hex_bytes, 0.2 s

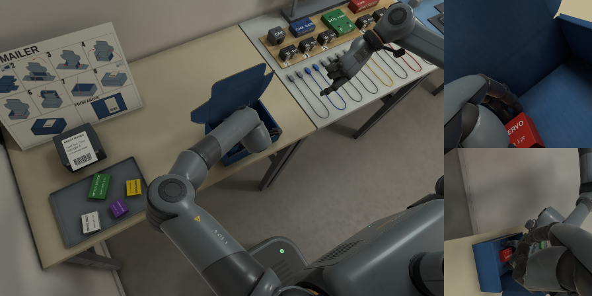R 380 707 585, -43 87 26, -52 0 -85, 0, tips 35 77 94, 30 110 120, 6 40 65, -13 37 59. L 110 918 469, 0 100 -1, 49 0 -87, 65, tips 17 -6 124, 27 -87 125, 6 -88 125, -13 -40 64. Base. Camera 1791, 6 90 42, 100 -7 0

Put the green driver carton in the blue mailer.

800800800800800800FFF800800800800800800800800800800800800800800800800800800509800800800800800800800800800800800800800800800
